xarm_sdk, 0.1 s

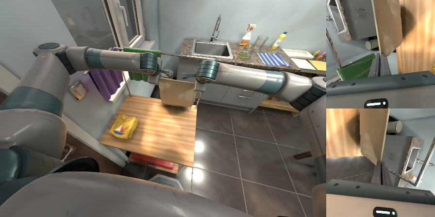R 697 -55 1186, 67 0 -74, 74 1 67, 3. L 698 181 1185, 67 0 -74, -74 0 -67, 4. Base. Head 14 52. Camera 130 19 1620, 59 15 -79, 24 -97 0
right.set_servo_cartesian([697.4, -55.2, 1186.2, 138.0, 0.2, 90.3])
right.set_gripper_position(19)
left.set_servo_cartesian([697.8, 180.7, 1185.4, -138.1, -0.1, -89.8])
left.set_gripper_position(25)
base.move(0.0, 0.0, 0.0)
head.move(14.1, 52.0)

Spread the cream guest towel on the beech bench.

right.set_servo_cartesian([668.8, -54.7, 1158.7, 138.5, 0.4, 90.3])
right.set_gripper_position(3)
left.set_servo_cartesian([668.5, 179.9, 1158.3, -138.2, 0.0, -89.8])
left.set_gripper_position(36)
head.move(14.2, 52.0)
